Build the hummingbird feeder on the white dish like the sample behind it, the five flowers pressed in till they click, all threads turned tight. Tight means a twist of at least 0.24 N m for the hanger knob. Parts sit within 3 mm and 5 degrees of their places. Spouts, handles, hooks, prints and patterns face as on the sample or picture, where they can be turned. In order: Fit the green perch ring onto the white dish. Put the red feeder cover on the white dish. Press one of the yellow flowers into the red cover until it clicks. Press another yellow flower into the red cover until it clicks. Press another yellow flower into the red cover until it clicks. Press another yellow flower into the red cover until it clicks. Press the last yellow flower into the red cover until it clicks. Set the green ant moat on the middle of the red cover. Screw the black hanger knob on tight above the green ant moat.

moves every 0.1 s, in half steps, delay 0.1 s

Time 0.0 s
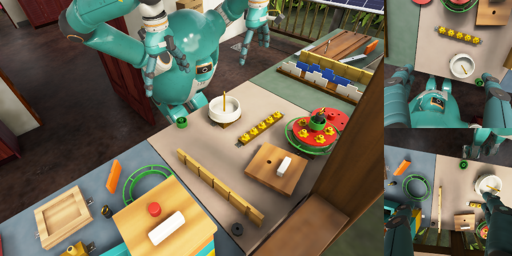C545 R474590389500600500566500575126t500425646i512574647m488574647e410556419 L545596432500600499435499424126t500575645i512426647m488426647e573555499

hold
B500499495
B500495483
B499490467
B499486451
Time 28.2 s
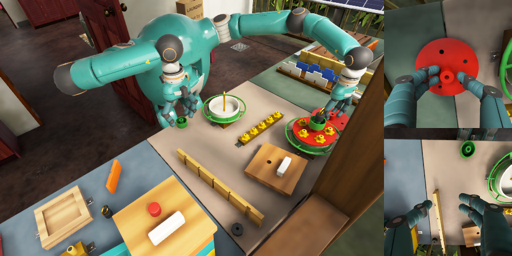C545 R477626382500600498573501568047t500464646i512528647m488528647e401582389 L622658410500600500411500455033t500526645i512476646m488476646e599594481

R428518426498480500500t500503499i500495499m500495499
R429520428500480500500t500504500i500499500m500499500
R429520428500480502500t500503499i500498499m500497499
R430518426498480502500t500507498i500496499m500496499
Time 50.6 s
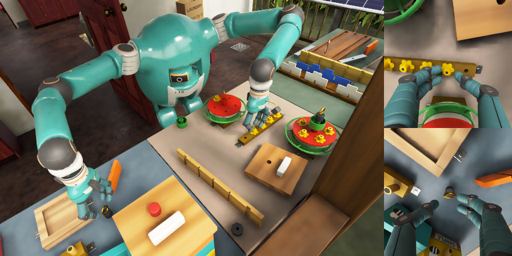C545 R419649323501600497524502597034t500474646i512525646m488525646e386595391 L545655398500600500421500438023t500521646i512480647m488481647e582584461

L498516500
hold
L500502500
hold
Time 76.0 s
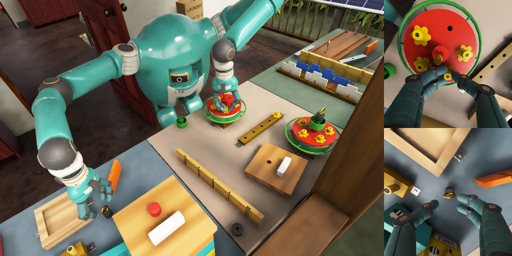C545 R419649323501600497524502597034t500474646i512525646m488525646e386595391 L520643415505600502597496474008t500516645i512490645m488491644e568560463

L500492498t500504500i500489501m500488502
L500484498i500489501m500487502
L500472498i500495501m500494501
L500462500i500499500m500499500
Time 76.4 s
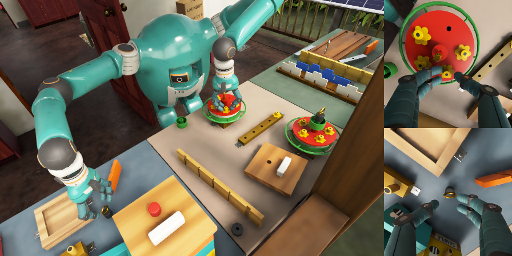C545 R419648323501600497524502597034t500474645i512525646m488525646e386595391 L520639415505600502597496474023t500520645i512479646m488479646e568559464

L506454501500502500500i500502500m500502500
L516454502
L546472503500502502500
L576492504
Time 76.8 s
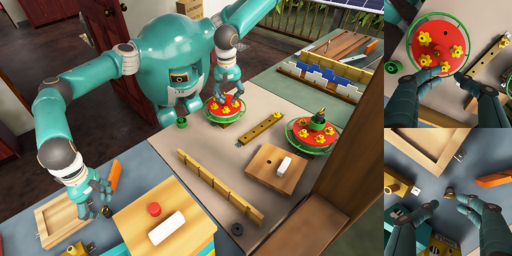C545 R419649323501600497524502597034t500474646i512525646m488525646e386595391 L525631415504600502596497473022t500520645i512481646m488481646e571557469

L596514508500504502500
L600526509500504502500e556524544
L600532509500502502500e552526544
L596532508500502502500e548528541
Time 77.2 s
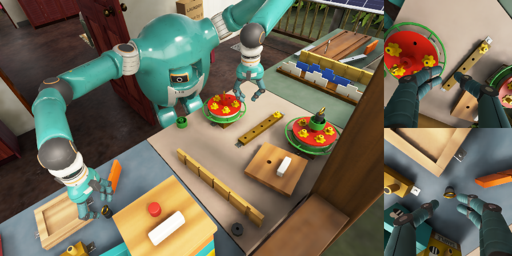C545 R419649323501600497524502597034t500474646i512525646m488525646e386595391 L546635417502600501596498471022t500520645i512481646m488481646e583562478

L600532507498504502500e546532541
L600534507e540530541
L590540508500502502500e533528534
L578546506500502502500
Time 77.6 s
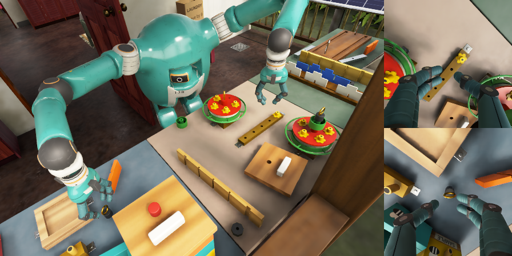C545 R419648323501600497524502597034t500474645i512525646m488525646e386595391 L567643419500600500595500469022t500520645i512481646m488481646e592568487

L548550503
L518548500
L502530500
hold
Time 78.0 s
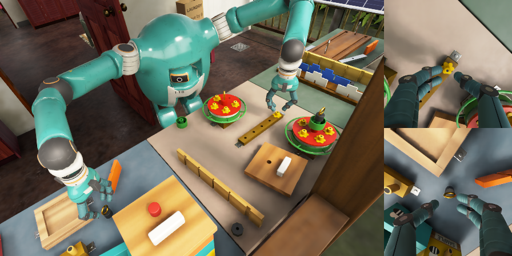C545 R419649323501600497524502597034t500474646i512525646m488525646e386595391 L573652419500600500595500469022t500520645i512481646m488481646e595573488

hold
hold
hold
L500512498500508500500
L502524498500516500500
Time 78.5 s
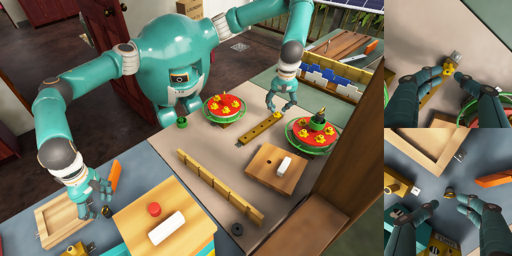C545 R419649323501600497524502597034t500474646i512525646m488525646e386595391 L573652419500600500595500468022t500520645i512481646m488481646e595573487

L502526500
L500518500
L498510500
hold
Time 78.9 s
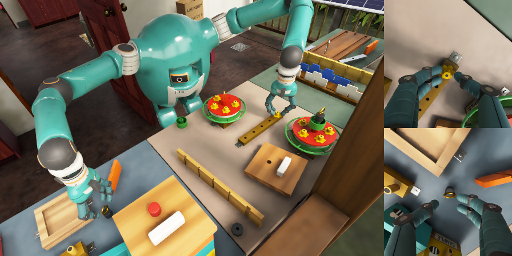C545 R419649323501600497524502597034t500474646i512525646m488525646e386595391 L573657419500600500592500462022t500520645i512481646m488481646e595575486

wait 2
Lt500496500i500504500m500504500
hold
Lt500496500i500504500m500504500
Lt500496500i500504500m500504500
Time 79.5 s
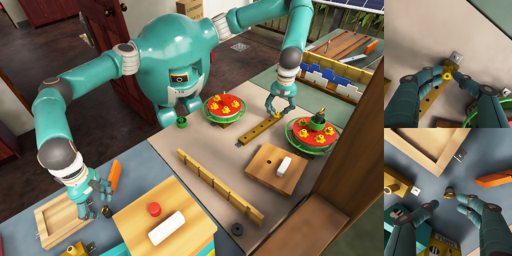C545 R419649323501600497524502597034t500474646i512525646m488525646e386595391 L573657419500600500592500462015t500517645i512484646m488484646e595575486

Lt500496500i500504500m500504500
Lt500496500i500504500m500504500
Lt500496500i500504500m500504500
Lt500501500i500504500m500504500
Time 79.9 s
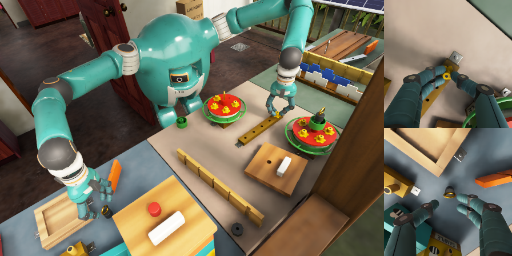C545 R419649323501600497524502597034t500474645i512525646m488525646e386595391 L573657419500600500593500462007t500512645i512488647m488488647e595575486

Lt500501500i500499500m500502500
Lt500497499i500502499m500502499
Lt500492497i500503498m500503498
Lt500491497i500505498m500504498
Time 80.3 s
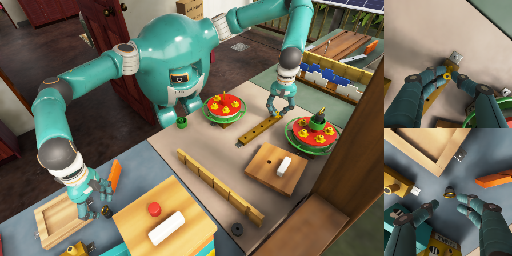C545 R419649323501600497524502597034t500474646i512525646m488525646e386595391 L573657419500600500593500462006t500512645i512489646m488489646e595575486

Lt500494498i500504499m500503499
hold
hold
L500492500i500505498m500505498
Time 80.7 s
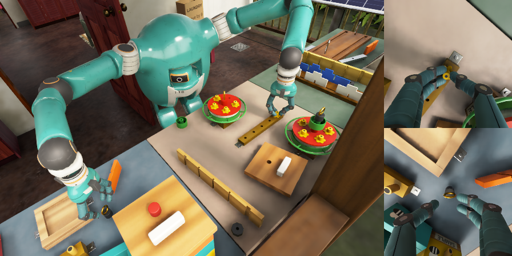C545 R419649323501600497524502597034t500474645i512525646m488525646e386595391 L573657419500600500593500462005t500511645i512489646m488489646e595575486

L500480500t500494498
L498466500
L492454501i500505498
L467448508
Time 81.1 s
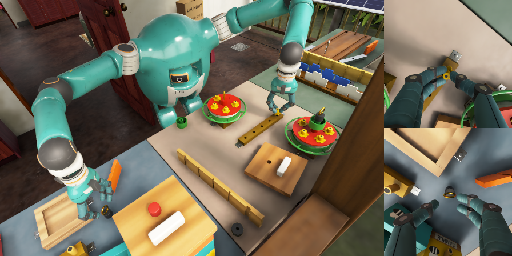C545 R419649323501600497524502597034t500474646i512525646m488525646e386595391 L572650419500600500593500462004t500511645i512490646m488490646e595573488

L440448516m500505498
L423456522t500494497i500506498e482466500
L413462525e478464496
L409466526t500493497m500506498e475466489
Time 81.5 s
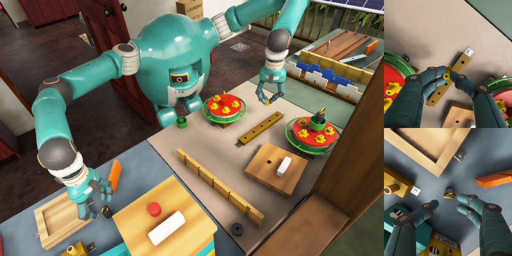C545 R419649323501600497524502597034t500474646i512525646m488525646e386595391 L557640423500600500593499462003t500510645i512490646m488490646e591566488

L409466524
L411466525
L411466525
L413472525e475484473
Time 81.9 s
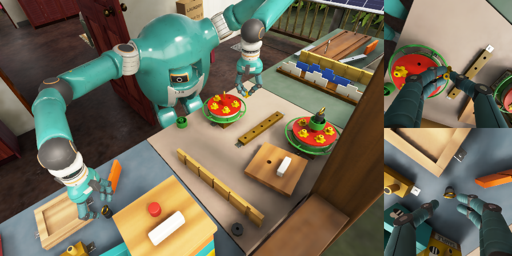C545 R419649323501600497524502597034t500474646i512525646m488525646e386595391 L537633429501600500593500462003t500510645i512490646m488490646e585559484

L419482521e475490471
L448510514
L475532505
L494526501
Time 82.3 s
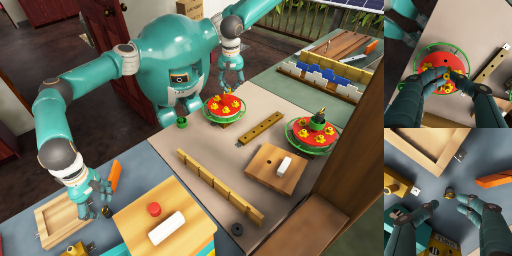C545 R419649323501600497524502597034t500474646i512525646m488525646e386595391 L525634432501600500593500462003t500510645i512490646m488490646e581558479

hold
hold
L500500500
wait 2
L503506506500500502500
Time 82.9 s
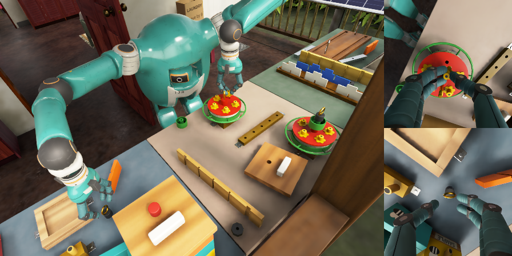C545 R419649323501600497524502597034t500474646i512525646m488525646e386595391 L525635432500600500593500462003t500510645i512490646m488490646e581559478

L506512515500502502500
L506514517502504502500
L505514513502504504500
L503518506
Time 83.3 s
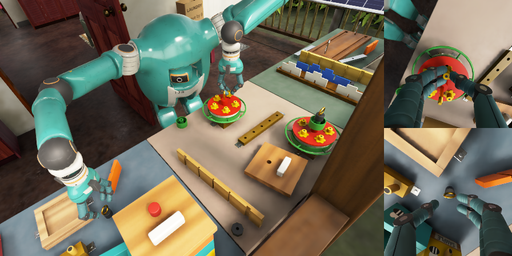C545 R419648323501600497524502597034t500474646i512525646m488525646e386595391 L526638435498600501592502460003t500510645i512490646m488490646e583561480

L502520504
L500512502
L500504500
hold
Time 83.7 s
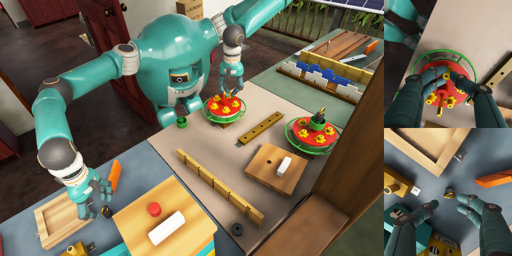C545 R419649323501600497524502597034t500474646i512525646m488525646e386595391 L526641435497600501592503460003t500511645i512490646m488490646e584562480

hold
L498508498
L496518496
L497522494
L495524493
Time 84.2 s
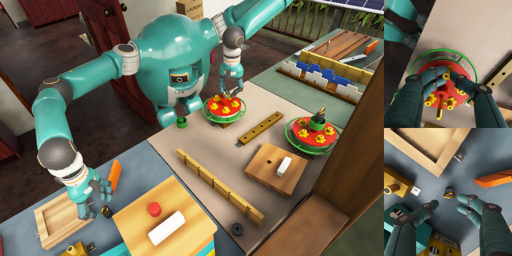C545 R419648323501600497524502597034t500474646i512525646m488525646e386595391 L526642435498600501592503460003t500511645i512490646m488490646e584562478

L497524494
L497524494
hold
hold
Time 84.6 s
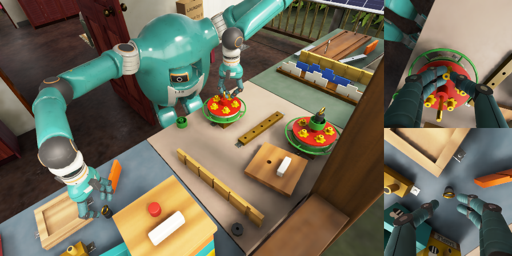C545 R419648324501600497524502597034t500474646i512525646m488525646e386595391 L526643435498600501592502460003t500511644i512490646m488490646e583563478

L498516496t500494499i500504499m500504499
L500510498t500498500i500501500m500501500
L500508500t500501500i500499500m500499500
L500506500t500503500i500498500m500498500
L500504500t500504500i500497500m500497500
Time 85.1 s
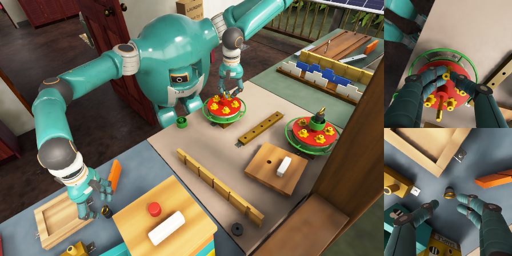C545 R419649323501600497524502597034t500474645i512525646m488525646e386595391 L526642435498600501592502460005t500511644i512489646m488489646e584563478

L502502500t500505500i500495500m500495500
L502498502t500508501i500492500m500492500
L502496502i500491501m500491501
L500494502t500504501i500494501m500494501
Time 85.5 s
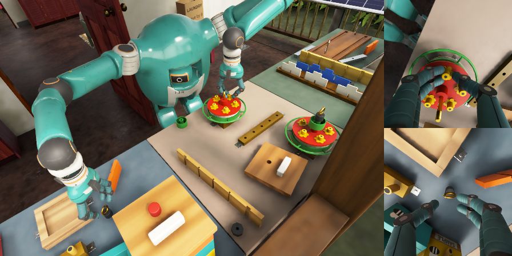C545 R419648323501600497524502597034t500474646i512525646m488525646e386595391 L526642435497600501592503460019t500518645i512482646m488482646e584563479

Li500498501m500498501
L500500500m500501500
Li500501500m500501500
L500500500
L500492500
L500484500
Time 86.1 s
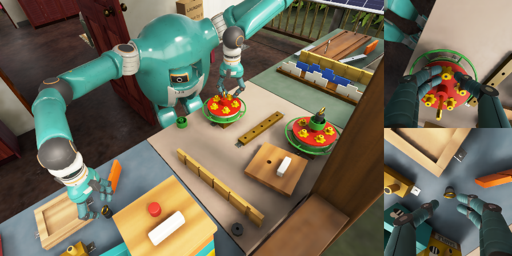C545 R419648323501600497524502597034t500474645i512525646m488525646e386595391 L526642435497600501592503460022t500520645i512480647m488481647e584562479

L500472500
L500462498
L500454498500498500500e493478513
L499452494500494498500
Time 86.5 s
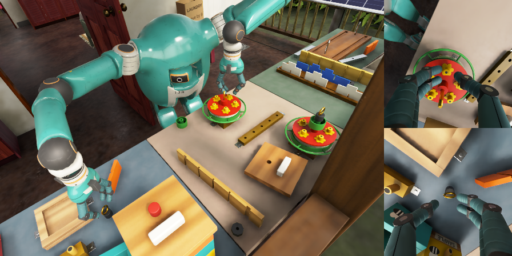C545 R419648323501600497524502597034t500474646i512525646m488525646e386595391 L526635435497600501592503460022t500520645i512481647m488481647e584560482

L492442479500490498500e486486497
L486440460500486498500e482498476
L481462434498484498500
L477498419498484498500
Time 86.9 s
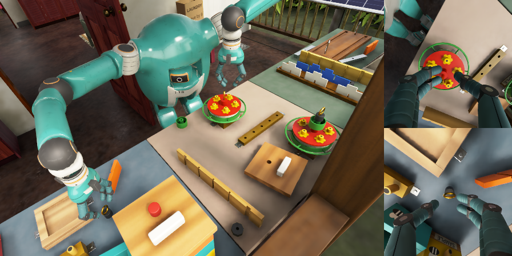C545 R419648323501600497524502597034t500474646i512525646m488525646e386594391 L524623429498600500595502468022t500520645i512481647m488481647e579557477

L479542429500484498500
L486564448498486498500
L493566473498490498500
L497550492498494500500
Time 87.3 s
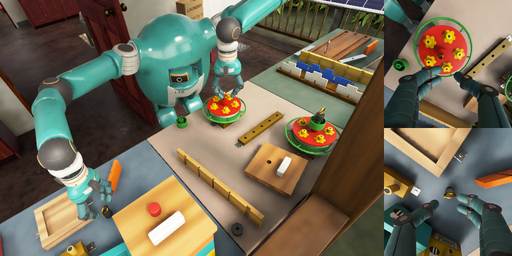C545 R419649323501600497524502597034t500474646i512525646m488525646e386595391 L521632415500600500598500478022t500520645i512481647m488481647e573562466

L500528500
hold
hold
hold
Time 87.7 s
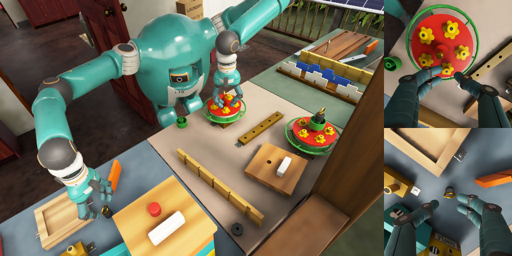C545 R419648323501600497524502597034t500474646i512525646m488525646e386595391 L521637415500600500598500480022t500520645i512481647m488481647e574563465

hold
L500514500
L498526500
L498526500
L500516500
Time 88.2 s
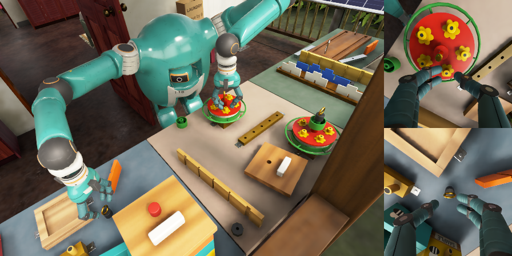C545 R419649323501600497524502597034t500474645i512525646m488525646e386595391 L520640415500600500598500480022t500520645i512481647m488481647e574565464

L500508502
hold
hold
hold
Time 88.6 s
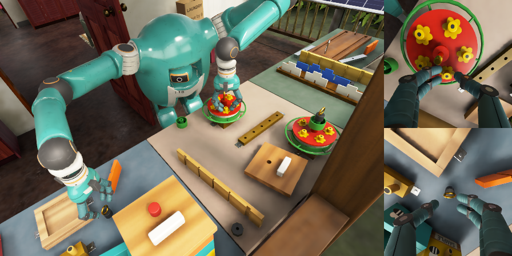C545 R419649323501600497524502597034t500474645i512525646m488525646e386595391 L520642415500600500598500480022t500520645i512481647m488481647e574565464

Lt500496500i500505500m500505500
hold
Lt500496500i500505500m500505500
Lt500496500i500505500m500505500
Lt500496500i500505500m500505500
Lt500496500i500505500m500505500
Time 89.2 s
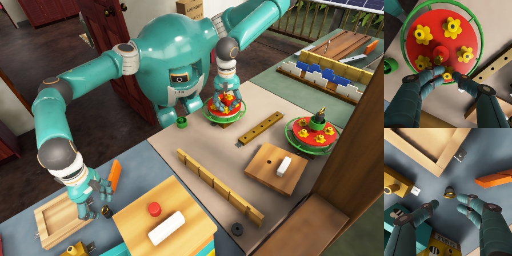C545 R419649323501600497524502597034t500474646i512525646m488525646e386595391 L520642415500600500598500480011t500515645i512487647m488487647e574565464

Lt500496500i500506500m500505500
Lt500501500i500506500m500501500
Lt500499499i500501499m500502499
Lt500495498i500503498m500505498
Lt500490496i500505497m500507497
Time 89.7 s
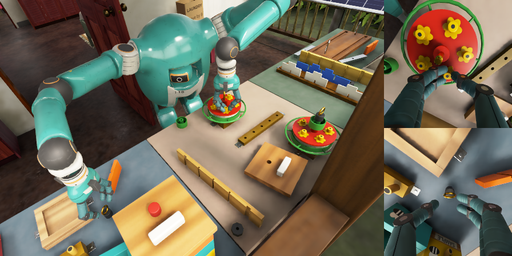C545 R419649323501600497524502597034t500474646i512525646m488525646e386595391 L520642415500600500598500480005t500513645i512491647m488490647e574565464

Lt500491497m500506498
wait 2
L500500498500512500500m500507497
L498500498500522500500t500492497i500506498
L498500500500524500500e500500500
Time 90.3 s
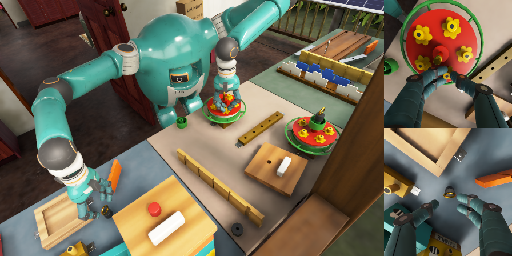C545 R419649323501600497524502597034t500474646i512525646m488525646e386595391 L520642415500600500597500475004t500512645i512491646m488490647e574566464

L498500500500524500500
L500500500500516500500i500506497
Lt500492496m500507497
hold
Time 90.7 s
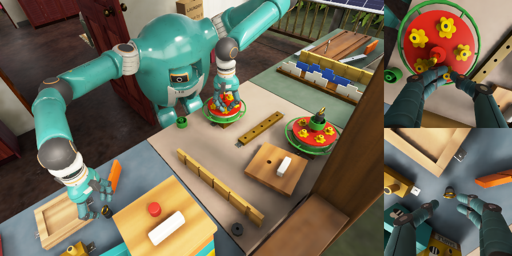C545 R419649323501600497524502597034t500474646i512525646m488525646e386595391 L520642415500600500592500462003t500511645i512492646m488490647e574566464

L500500500t500491496
Lm500508497
Li500507497
R500496500t500496500i500504500m500505500
R500478500500506500500t500487500i500513500m500513500 L500500500500496500500
R502456502500512498500t500479500i500521500m500521500 L502500500500492500500
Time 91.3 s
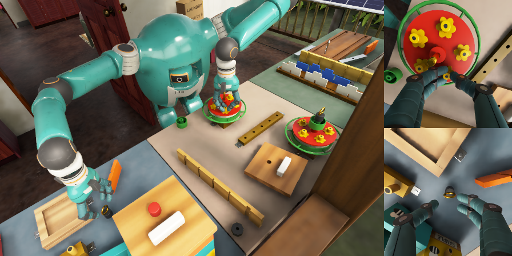C545 R419647323501600498526502597042t500470646i512529646m488529646e386594391 L520642415500600500593500463003t500511645i512492646m488490646e574566464

R507440511500522498500t500474500i500526500m500525500 L502500500500492500500
R514438522502532496500t500476500i500527500m500527500 L502500500500492500500
R522446537502536496500t500481500
R529460549502536496500
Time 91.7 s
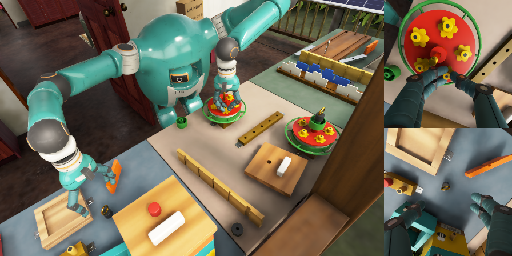C545 R422634328503600498545501589101t500441646i512559647m488559647e385590393 L520642415500600500595500468003t500511645i512492646m488490646e574566464

R537478562500536496500
R544490573500538496500
R548498580503538494500i500501500
R548502580503536494500e476490519
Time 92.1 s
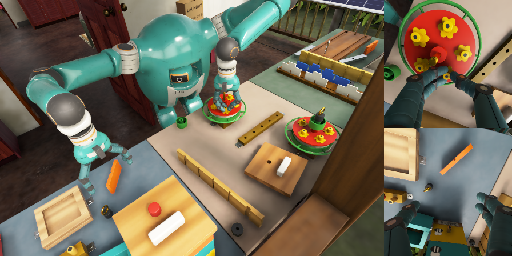C545 R431631343505600497568499574109t500436646i512562647m488562647e378588398 L520642415500600500595500468003t500511645i512492646m488490646e574566464

R549502582503536494500e482488516
R550502580503536494500e487492513
R549502582503538494500e491494509
R549502582503538494500e497490506
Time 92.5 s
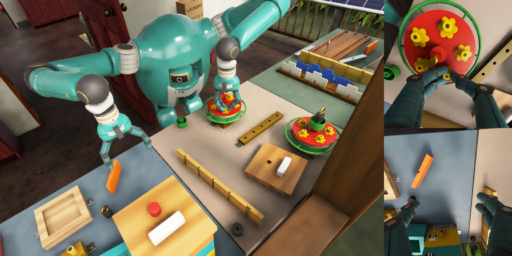C545 R442632360508600495585496553110t500436646i512563647m488562647e374586401 L520642415500600500595500468003t500511645i512492646m488490646e574566464

R550500580502538496500
R551502582502538496500
R549502582503536494500
R549500582503536494500
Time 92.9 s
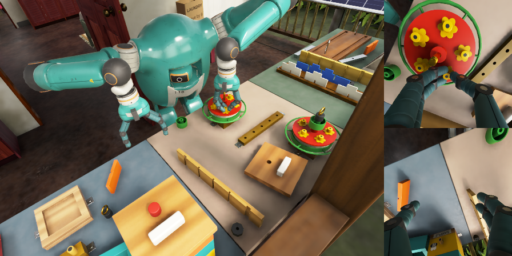C545 R453632378510599494596492528110t500436646i512563647m488562647e376584400 L520642415500600500595500468003t500511645i512492646m488490646e574566464

R550500580503538494500
R550502580503538494500
R550502580503536494500
R549502582502536496500e549480477
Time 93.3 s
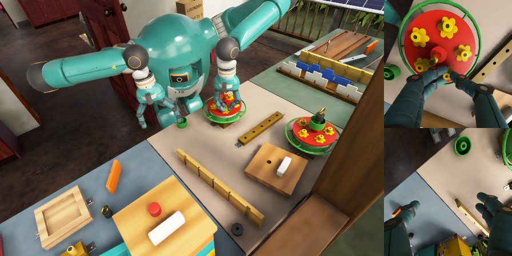C545 R464632395512599492599488501110t500436646i512563647m488562647e383583396 L520642415500600500595500468003t500511645i512492646m488490646e574566464

R549502582502538496500
R550502580503538494500
R552502578503538494500
R552502578503538494500
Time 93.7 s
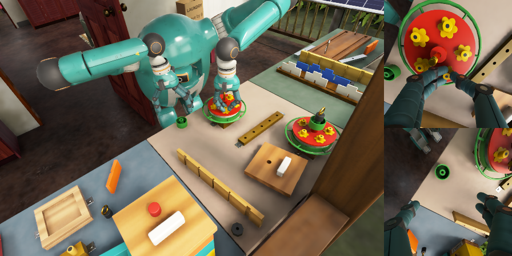C545 R475633413513599489595485474110t500436646i512563647m488562647e398578391 L520642415500600500595500468003t500511645i512492646m488490646e574566464

R556504576502538496500
R559504571502538496500
R563506567503536494500
R567506566503536494500e611468514
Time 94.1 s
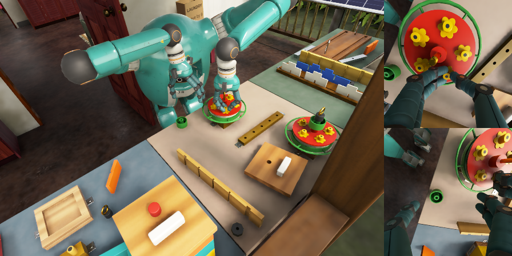C545 R487633429512598487584483449110t500436646i512563647m488562647e422573389 L520642415500600500595500468003t500511645i512492646m488490646e574566464

R570508564501538494500
R570508558500536496500
R561508549502528496500 Lt500490496i500506498m500509496
R544506535502520496500
